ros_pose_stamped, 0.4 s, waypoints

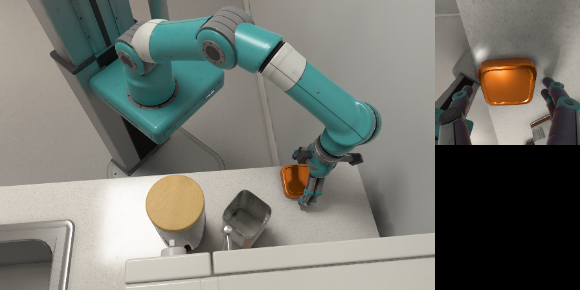R 539 13 25, -11 -12 -99, 70 -71 1, 98, tips 0 -57 123, 10 55 124, -10 55 124. Camera 580 -340 714, -31 37 -88, 76 65 1
pose: {position: {x: 0.5394, y: 0.0132, z: 0.0250}, orientation: {x: 0.922, y: 0.378, z: -0.075, w: 0.033}}
gripper: {position: 0.0979}
thumb: {thumb_x: 0.0000, thumb_y: -0.0570, thumb_z: 0.1232}
index: {index_x: 0.0097, index_y: 0.0552, index_z: 0.1238}
middle: {middle_x: -0.0097, middle_y: 0.0553, middle_z: 0.1238}

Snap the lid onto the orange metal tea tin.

pose: {position: {x: 0.5402, y: 0.0129, z: 0.0162}, orientation: {x: 0.923, y: 0.377, z: -0.074, w: 0.033}}
gripper: {position: 0.0745}
thumb: {thumb_x: 0.0000, thumb_y: -0.0397, thumb_z: 0.1254}
index: {index_x: 0.0097, index_y: 0.0403, index_z: 0.1254}
middle: {middle_x: -0.0097, middle_y: 0.0404, middle_z: 0.1254}
